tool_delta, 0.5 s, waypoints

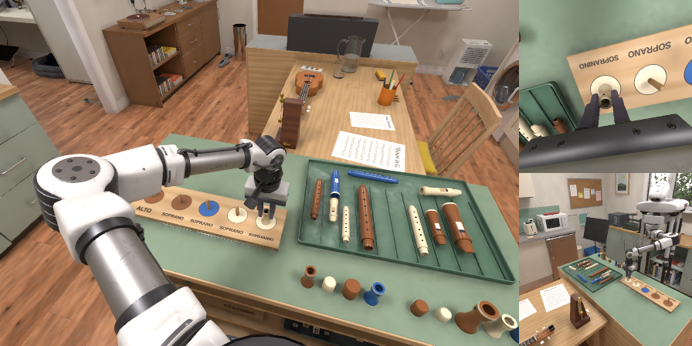R 20 593 457, 0 100 0, -96 0 26, 21. Base. Camera 656, 0 69 73, 100 0 0

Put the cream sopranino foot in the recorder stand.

R500500502500500501520
